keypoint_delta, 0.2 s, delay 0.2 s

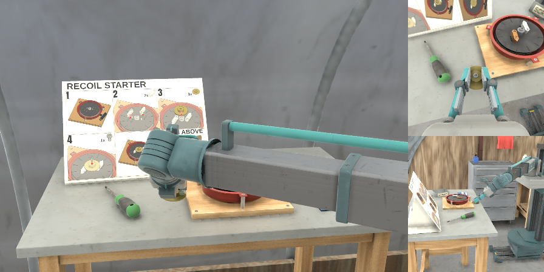R -64 395 888, 4 63 78, 100 0 -4, 23. Camera 1341, 0 29 96, 100 -1 0

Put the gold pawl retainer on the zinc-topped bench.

R493550493522501499476501501
